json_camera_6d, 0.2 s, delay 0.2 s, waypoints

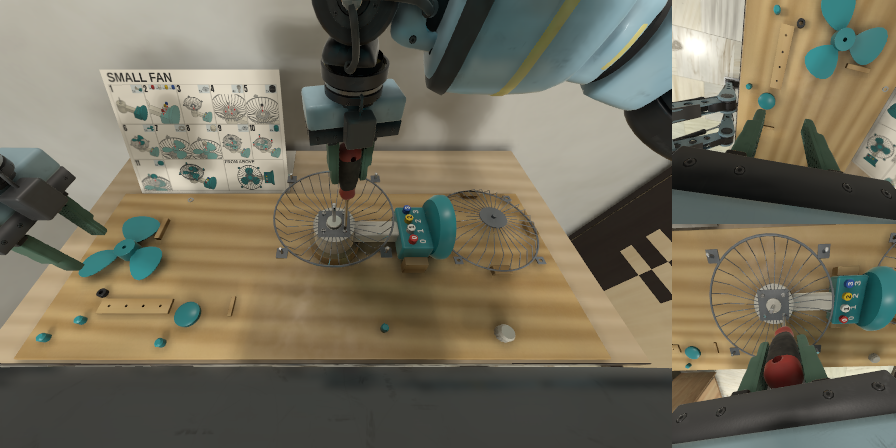R 19 -79 366, 0 57 82, 98 -16 11, 33. L -352 29 332, 0 58 81, 1 -81 58, 46. Base. Head 0 55. Camera 514, 0 -58 -82
{"right": {"position": [0.019, -0.079, 0.366], "rotation": [-0.198, -0.807, 0.556, 0.980, -0.161, 0.115], "gripper": 0.033}, "left": {"position": [-0.352, 0.029, 0.332], "rotation": [-1.000, -0.007, 0.004, 0.008, -0.813, 0.583], "gripper": 0.046}, "base": [0.000, 0.000, 0.000], "head": [0.001, 0.954]}

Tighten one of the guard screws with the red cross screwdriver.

{"right": {"position": [0.019, -0.075, 0.371], "rotation": [-0.514, -0.708, 0.485, 0.858, -0.419, 0.297], "gripper": 0.000}, "left": {"position": [-0.352, 0.029, 0.333], "rotation": [-1.000, -0.002, 0.009, 0.007, -0.811, 0.585], "gripper": 0.046}, "base": [-0.001, 0.000, 0.000], "head": [0.001, 0.954]}
